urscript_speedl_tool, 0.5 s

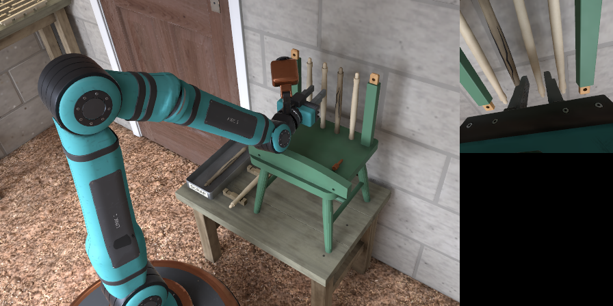R 162 812 1105, 63 -1 77, -77 0 63, 29. Camera 1242, -7 68 73, 99 11 0

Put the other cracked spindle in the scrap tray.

speedl(in_tool([0.000, -0.048, 0.010, 0.01, 0.02, 0.00]), a=5)
rq_move(188)
